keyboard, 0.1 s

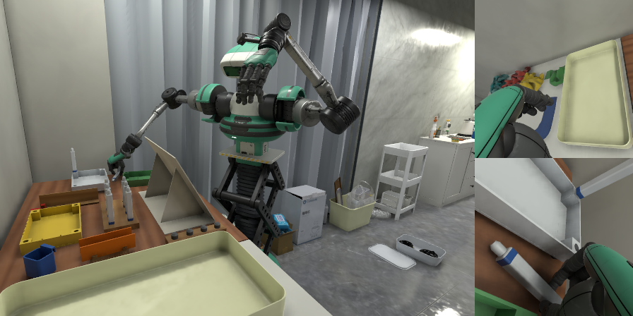R -634 459 1341, -6 95 31, -98 1 -21, 5, tips 16 32 124, 16 59 126, 7 45 63, -10 43 56, -22 42 51. L 38 18 706, -1 100 0, 49 1 87, 96, tips 15 12 123, 21 -106 124, 4 -106 125, -13 -107 122, -28 -104 102. Base. Camera 479, 1 25 97, 100 -4 0

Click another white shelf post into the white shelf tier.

R> d1 f3 x5
